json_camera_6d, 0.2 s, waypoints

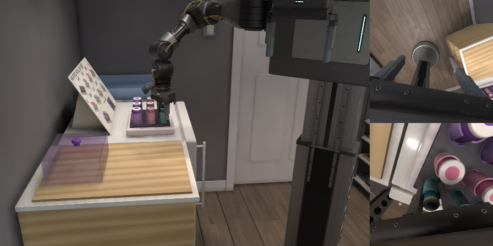R -94 -30 1575, 0 93 36, -72 -25 65, 32. L 240 -149 766, 0 93 37, -85 -19 49, 110. Base. Camera 622, 0 -93 -37
{"right": {"position": [-0.094, -0.030, 1.575], "rotation": [-0.698, 0.261, -0.667, -0.716, -0.254, 0.650], "gripper": 0.032}, "left": {"position": [0.240, -0.149, 0.766], "rotation": [-0.530, 0.311, -0.789, -0.848, -0.194, 0.493], "gripper": 0.110}, "base": [0.000, 0.000, 0.000]}

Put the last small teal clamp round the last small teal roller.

{"right": {"position": [-0.094, -0.030, 1.575], "rotation": [-0.698, 0.262, -0.666, -0.716, -0.261, 0.648], "gripper": 0.049}, "left": {"position": [0.240, -0.149, 0.766], "rotation": [-0.530, 0.310, -0.789, -0.848, -0.195, 0.493], "gripper": 0.110}, "base": [0.000, 0.000, 0.000]}
